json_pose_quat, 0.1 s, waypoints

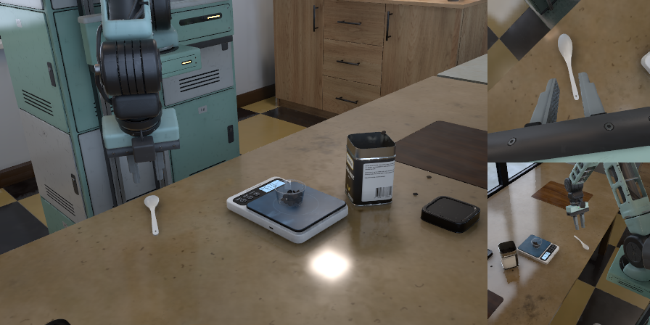R 559 -358 100, -37 21 -91, 50 87 0, 27. Camera 1252 -748 462, -69 60 -41, 68 74 -5
{"arm": {"position": [0.559, -0.358, 0.100], "rotation": [0.209, -0.252, -0.943, -0.056], "gripper": 0.027}}

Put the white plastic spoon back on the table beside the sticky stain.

{"arm": {"position": [0.565, -0.363, 0.131], "rotation": [0.210, -0.255, -0.942, -0.056]}}
